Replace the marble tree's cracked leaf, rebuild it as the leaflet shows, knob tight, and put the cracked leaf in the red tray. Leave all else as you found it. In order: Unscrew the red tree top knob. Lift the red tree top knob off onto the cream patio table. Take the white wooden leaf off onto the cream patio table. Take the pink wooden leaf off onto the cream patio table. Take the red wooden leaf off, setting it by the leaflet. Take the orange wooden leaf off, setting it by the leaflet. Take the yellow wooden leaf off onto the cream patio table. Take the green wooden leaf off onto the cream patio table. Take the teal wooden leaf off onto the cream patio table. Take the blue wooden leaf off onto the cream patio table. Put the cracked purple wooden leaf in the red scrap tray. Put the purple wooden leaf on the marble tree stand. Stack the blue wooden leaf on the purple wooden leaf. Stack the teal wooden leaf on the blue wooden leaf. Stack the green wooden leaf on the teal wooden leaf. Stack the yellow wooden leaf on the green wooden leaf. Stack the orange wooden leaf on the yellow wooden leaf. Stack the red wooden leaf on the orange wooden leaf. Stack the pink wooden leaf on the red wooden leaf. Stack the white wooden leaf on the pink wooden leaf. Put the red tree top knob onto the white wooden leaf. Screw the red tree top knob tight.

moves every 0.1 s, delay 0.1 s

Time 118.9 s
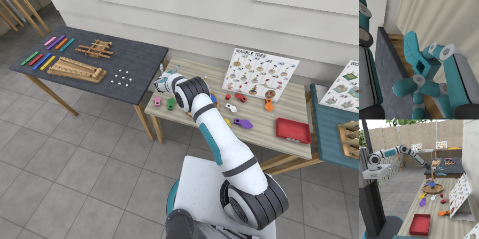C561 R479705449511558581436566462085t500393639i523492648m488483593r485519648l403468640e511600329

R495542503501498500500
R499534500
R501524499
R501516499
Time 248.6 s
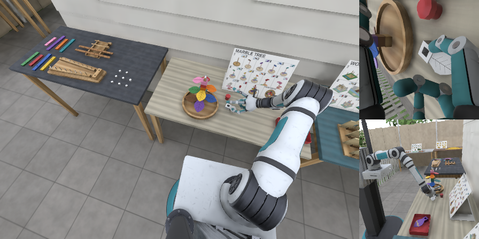C561 R595715400431561538515564424093t500393639i535488647m488483593r478530647l403468640e601597323

hold
R495506502500501500500
R490513505500502500500
R488517506
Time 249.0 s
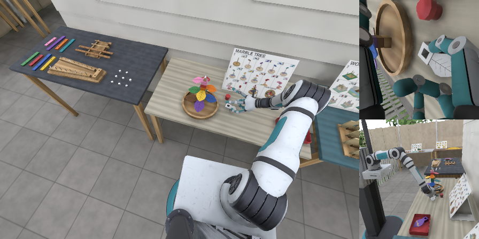C561 R593717401431561538514564424093t500393639i535488647m488483593r478530647l403468640e601598324

R489517505501502499500
R491515504
R493512502500501500500
R497506501500501500500
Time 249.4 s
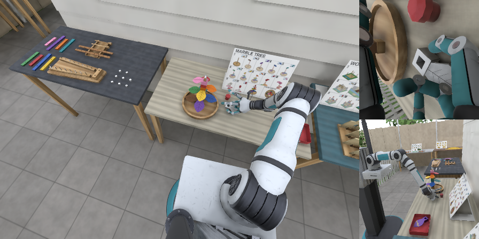C561 R589724403432562540513564424093t500393639i535488647m488483593r478530647l403468640e599603326

R499502500
hold
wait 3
R500499498
hold
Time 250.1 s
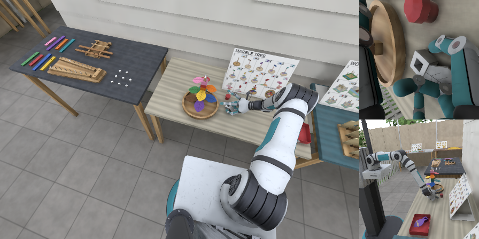C561 R588726403433562541512564424093t500393639i535488647m488483593r478530647l403468640e598605327

hold
R500498499
hold
R500499499
Ri492503501r505493501
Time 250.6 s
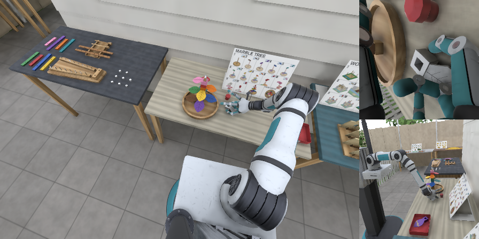C561 R589725403433562541512564424093t500393639i535488647m488483593r478530647l403468640e599604326

hold
Ri491503501r506493501
Ri491503499r506492499
Ri493502499
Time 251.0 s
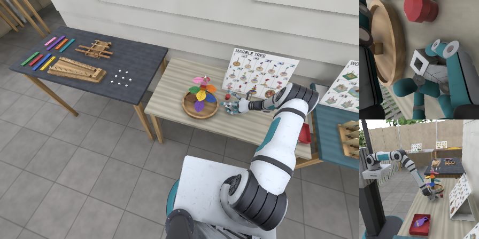C561 R589725403433562541512564424088t500393639i527491648m488483593r483523648l403468640e599604326

hold
Ri493502498r504495498
Ri491504497r506493497
Ri489505496r508492496
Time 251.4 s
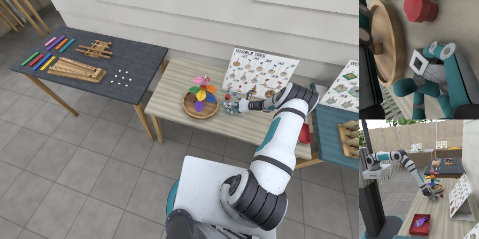C561 R589725403433562541512564424086t500393639i524491648m488483593r485520648l403468640e599604326

Ri487507494r510490494
Ri486508493r512490493
Ri487509492r513489492
hold
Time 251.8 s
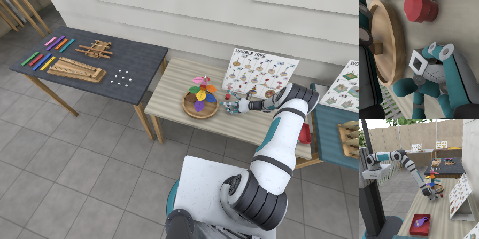C561 R589725403433562541512564424085t500393639i522492648m488483593r485519648l403468640e599604326

R500494499
R500484499
R500472499499501499500
R499462499497504498500
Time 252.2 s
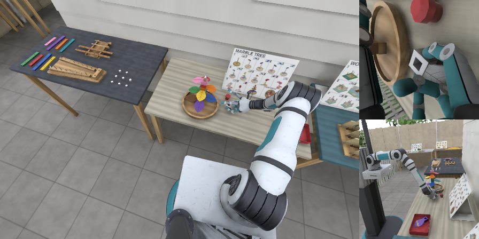C561 R589721403433562541512564424085t500393639i523492647m488483593r485519648l403468640e598602326

R497458499495508497500
R496459499492511496500
R495462499491513495500
R494464499491515494500
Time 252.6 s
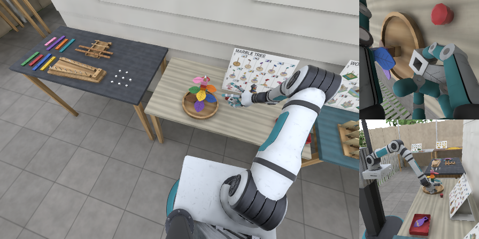C561 R588704403442569543505556417085t500393639i523492647m488483593r485519648l403468640e594582323

R493465498492516494500
R492465499493516494500
R490465499494516494500
R488465499496517494500
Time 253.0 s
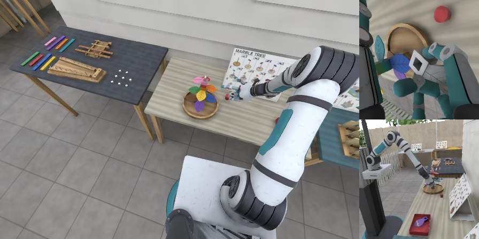C561 R585690403460578547488547412085t500393639i523492647m488483593r485519648l403468640e584563317

R487465498497517494500
R485465498499517494500
R483465499500517494500
R480465499501518495500
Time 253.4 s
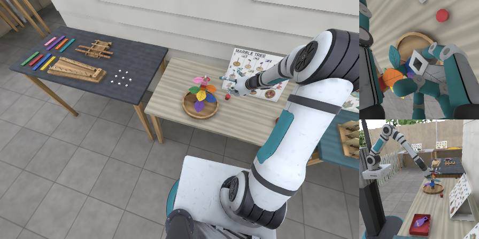C561 R580675403480583553470546416085t500393639i523492647m488483593r485519648l403468640e572548307

R478465499503518496500
R475466499505517497500
R473468500507517498500
R470470502508517498500
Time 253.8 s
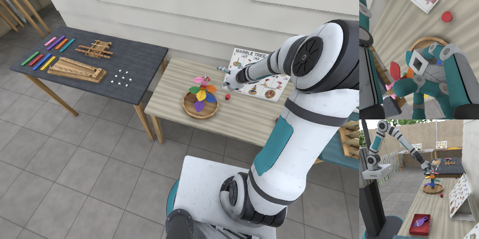C561 R570660403499580560452552430085t500393639i523492647m488483593r485519648l403468640e560538296

R469474502509515499500
R468477502509514501500
R468479503510513502500
R464481505511513502500
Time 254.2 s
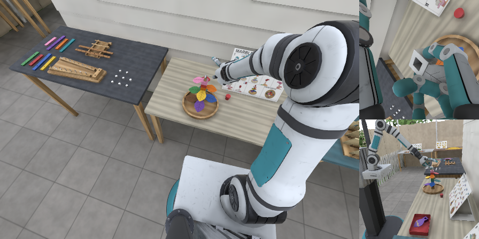C561 R557649405514572568438560450085t500393639i523492647m488483593r485519648l403468640e551534289

R461485507511512502500
R461494508509508502500
R467502508506503502500
R480509505502501501500
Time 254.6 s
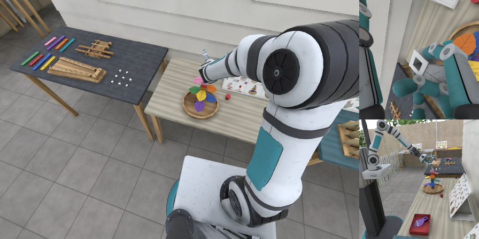C561 R541645408523562575430564469085t500393639i523492647m488483593r485519648l403468640e544534289

R492511502
R498507499
hold
hold
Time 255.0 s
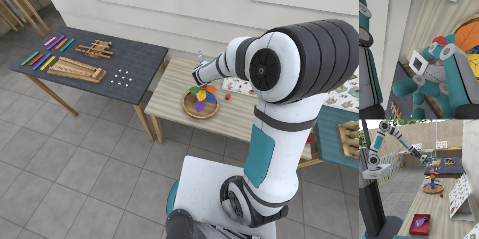C561 R537649409523561575429564470085t500393639i523492647m488483593r485519648l403468640e541537293

R501499499
hold
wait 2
R502499499
hold
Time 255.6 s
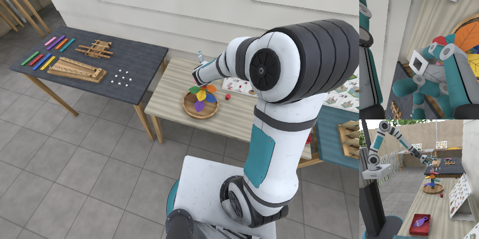C561 R537649409523561575429564470085t500393639i523492647m488483593r485519648l403468640e541537293

hold
R500503498498499500500
R500507498497498500500
R501510498
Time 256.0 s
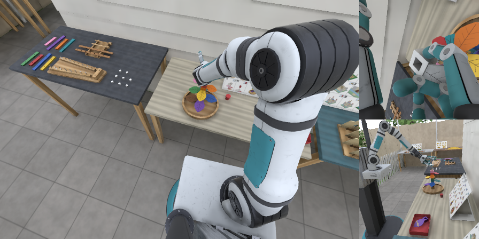C561 R537649409523562575430564468085t500393639i523492647m488483593r485519648l403468640e541537294

R501511499499499500500
R501512499
R501512499
R501512498
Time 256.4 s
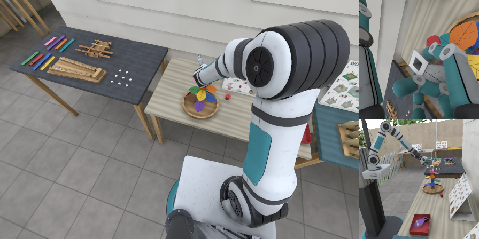C561 R537655409522564574430563466085t500393639i523492647m488483593r485519648l403468640e541539297

R501512498
R501511499
R501509499
R501505499
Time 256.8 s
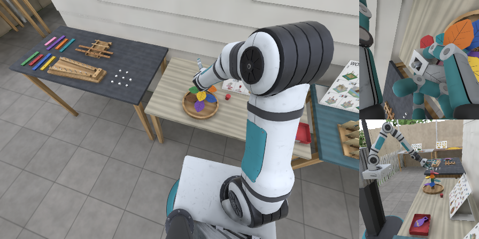C561 R537660409522564574430563466085t500393639i523492647m488483593r485519648l403468640e540541300

hold
hold
hold
Ri509497500r494508500
Ri508498499r495506499
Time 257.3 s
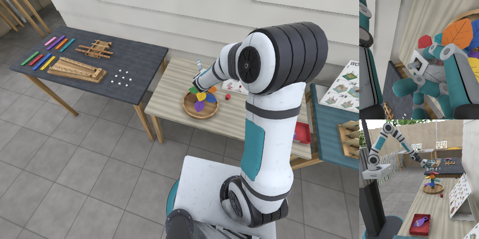C561 R537662409522564574430563466085t500393639i523492647m488483593r485519648l403468640e540542301

Ri507497499r495506499
Ri509497500r494508500
Rr497506500
Ri504499501
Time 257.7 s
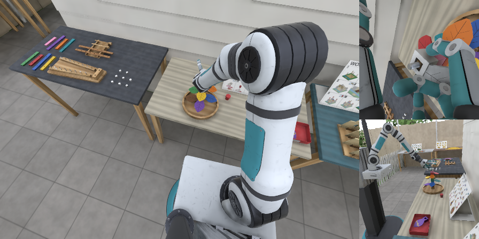C561 R537662409522564574430563466091t500393639i531490646m488483593r480526647l403468640e540542301

Rr500501500
Rr501500500
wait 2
R498492492
R496485485
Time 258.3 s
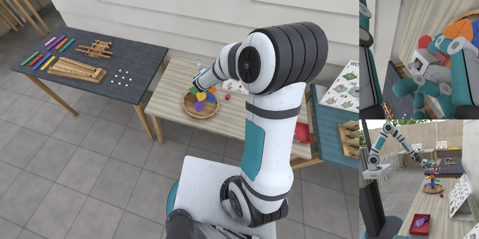C561 R537662409522564574430563466093t500393639i535488647m488483593r479530647l403468640e540542301

R495480478
R494479476
R495482479
R496487484
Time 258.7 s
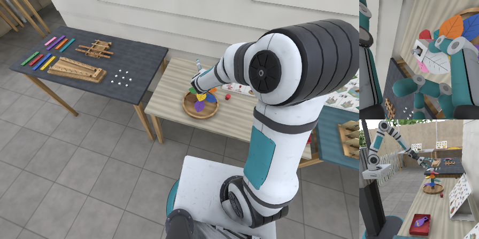C561 R534653401521564574430563466093t500393639i535488647m488483593r479530647l403468640e540536292

R498494491
R500498496
hold
hold
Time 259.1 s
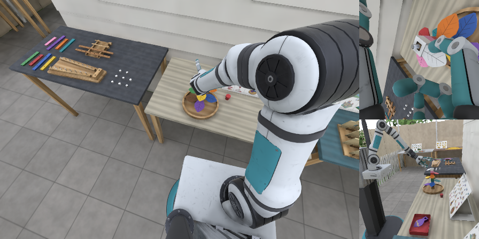C561 R533651397522564574430563466093t500393639i535488647m488483593r479530647l403468640e541534288

R502492493t500518508i501500499m506508522r499501500l514504506
R506485489499500501500t500522508m531543552l517505506
R518484493496500501500t500522506i501500500m534547550l518506505
R531489500494499501500t500515501l514505502
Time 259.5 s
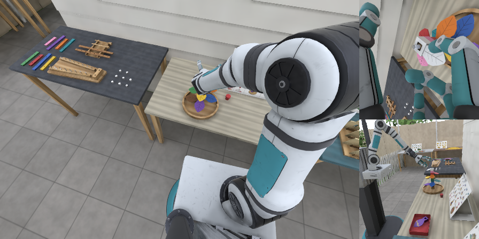C561 R535648395521565573430562465068t500411646i535489646m501500628r478530647l415472645e542532284

R534498507492499502500t500511500l511504501
R531505510491499502500t500511500l511503500
R528508512492499501500t500511500l511503500
R525509511492498501500t500511500l511503500
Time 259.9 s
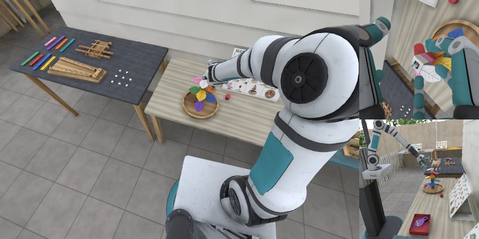C561 R548648398518574565429555457083t500427647i536488647m522530646r478531647l430477647e547532283

R523510510492498502500t500511500l511504500
R522511510493499502500t500511500l511504500
R521512510493499501500t500511500l511504500
R522514511492499501500t500511500l511504500
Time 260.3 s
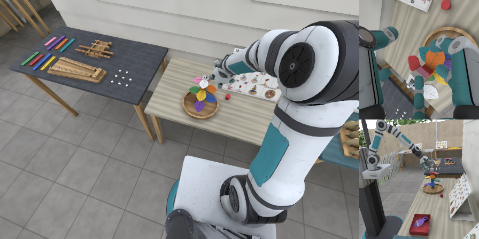C561 R558653403515581556429548450074t500441647i536488647m522531646r478531647l443481646e550534290

R523517512491498502500t500511500l511504500
R524520513490498502500t500511500l511504500
R526525515489498503500t500511500l511503500
R528531518488497503500t500501499i498501499m498498499r501498499l502500499
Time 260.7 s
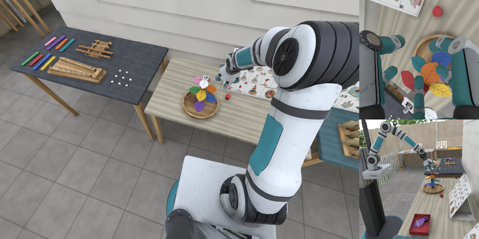C561 R568662409512589544429539442065t500454647i536488647m522531646r478531647l456486647e554540301

R529536519486497503500t500510497i485505494m491487495r509487495l514504496
R528539518486497503500t500502500i501500500m500501500r500501500l502501500
R526540516486498503500t500503501i504499501m502503501r498503501l503501501
R525542515486498503500t500501501i502499501m501502501r499502501l502501501
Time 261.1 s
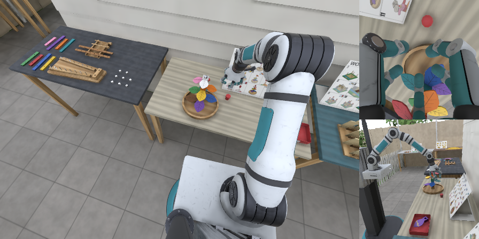C561 R579679416506597525430522432052t500461645i530490645m519526645r481526645l464488645e562555317

R522543514487497503500t500512496i484505494m490487494r510487494l517506494
R519544513487498503500t500501501i502499501m501502501r498502501l500500501
R514541510490498502500t500498501m504505502r496505502
R510537507494499501500
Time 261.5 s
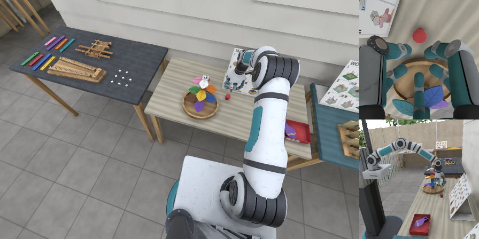C561 R588698422501600504432504427046t500466645i528491645m517524644r483524645l470490645e568580332

R506528504497500500500l496499501
R503521501499500500500i502499500
R502511500
hold
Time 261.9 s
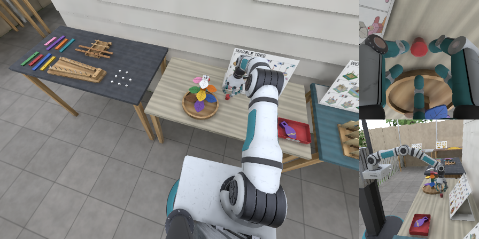C561 R590710424500600500432500426059t500462646i536488647m522530647r478530647l464489647e570596337

R500499499
hold
hold
hold
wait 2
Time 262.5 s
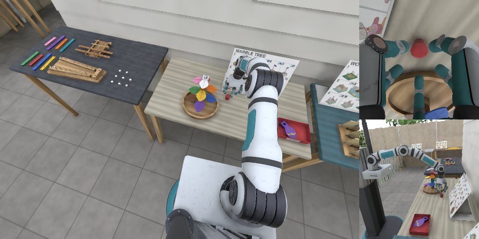C561 R590710424500600500432500427059t500462646i536488647m522530647r478530647l464489647e571597337

hold
R500505499t500502500i498501500m499498500r502498500l503501500
R500513499t500501500i499501500m499499500r501499500l502500500
R500518499t500509498i488504496m492490496r508489496l513504496
R501517499t500501500i499500500m499499500r501499500l502500500
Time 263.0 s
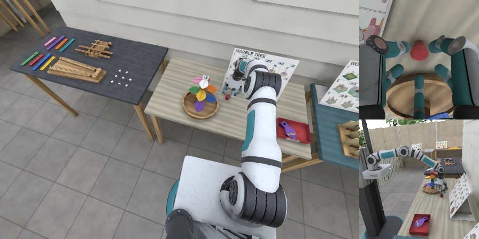C561 R590714424500600500432500427056t500463646i535489647m521529647r479529647l466489647e571599337

R501515499t500501500i499500500m500499500r501499500l501500500
R501514499t500510496i486504495m492489495r508488494l514504494
R500513499t500500501i500500501m501501501r499501501l499500501
R500510499t500504499i494502498m496495498r504495498l506502498
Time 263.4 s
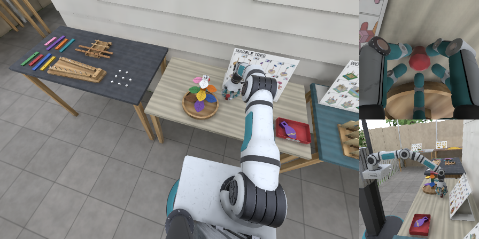C561 R590721424500600500432500427038t500471644i525492644m516521644r485521644l476492644e571605338

R500506499t500495502i508498503m505507503r495508503l491497503
Rt500497501i505498502m503504502r496505502l494498502
Ri505498502r496505502
hold
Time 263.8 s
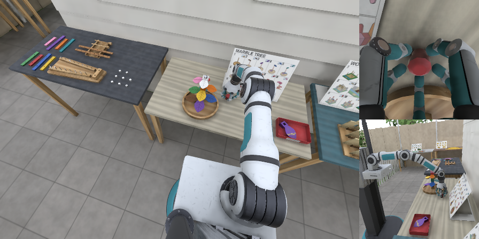C561 R590724424500600500432500427048t500468646i530490646m519526646r481526646l470490646e571608338

Rt500501500i499501500m499499500r501499500l501501500
Rt500505500i495502500m497496500r503496500l505502500
Rt500508500i492503500m495493500r505493500l508503500
Rt500510500i490503500m494492500r506491500l510503500
Rt500503499i495502498m497496498r503496498l505502498
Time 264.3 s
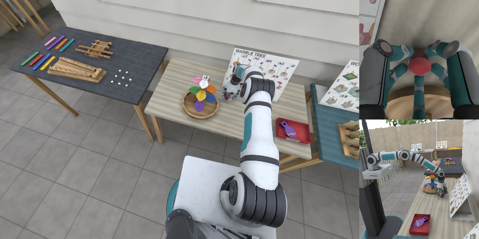C561 R590724424500600500432500427039t500473646i526492647m516522647r484522647l474492647e571608338

Rt500506497i490503495m493491495r506491495l510503495
Rt500510494i485505491m490487491r509487491l515505491
Rr509488493l515505493
R501497499
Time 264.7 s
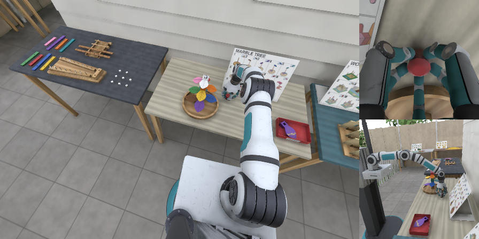C561 R590724424500600500432500427032t500476645i523492646m514520646r485519645l477492646e571608338

R501488499t500510496l515505493
R500478498i485505493m491487493r510488493
R499466498500499500500
R497457498500497500500t500511495m491486492l516505492
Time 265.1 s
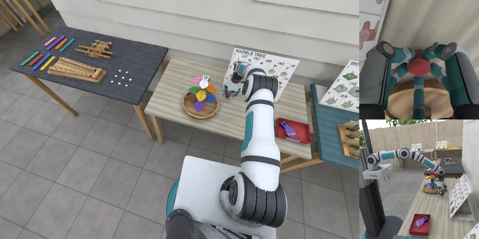C561 R590718424500600500432500426032t500476646i523493646m514520646r486519645l477492646e571604338

R492450497500495500500i484505492r510487492
R488448496499493500500
R484448495499491500500
R481449494500489500500
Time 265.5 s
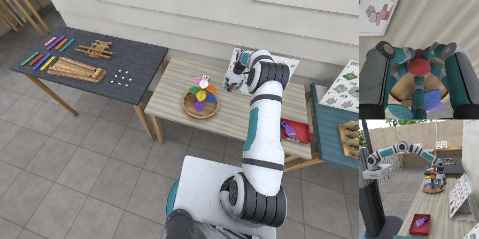C561 R586697423500600500439500421032t500476646i523492646m514519646r486519645l477492646e568588335

R478450493500489500500
R476451492499490501500
R473452492499490501500
R471453492500490500500
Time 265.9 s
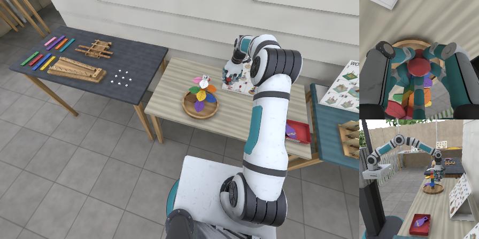C561 R576675420500600500452500412032t500476646i523492646m514519646r486519645l477492646e563572329

R469455491500490500500
R468457490499490500500
R466459490499489500500
R464461490500489501500
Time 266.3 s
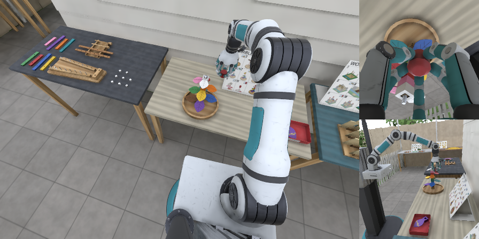C561 R562657417501600500466500406032t500476646i523492646m514519646r486519645l477492646e557560322

R461464489500490501500
R460470488499491500500
R462484489499493500500
R468499491500495501500
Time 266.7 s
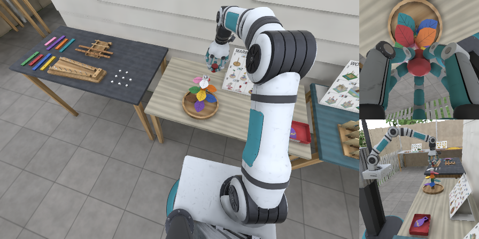C561 R545643413501600500480500402032t500476646i523492646m514519646r486519645l477492646e550552315

R480510493500497501500
R492514496
R499509498
hold
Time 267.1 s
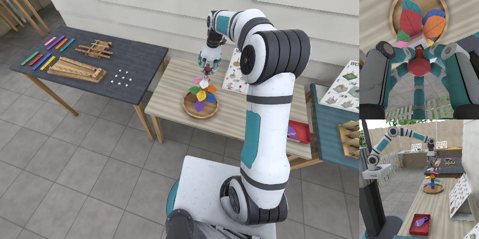C561 R537647410500600500484500401032t500476646i523492646m514519646r486519645l477492646e546551314

R501499499
hold
hold
R501502499
R501506499
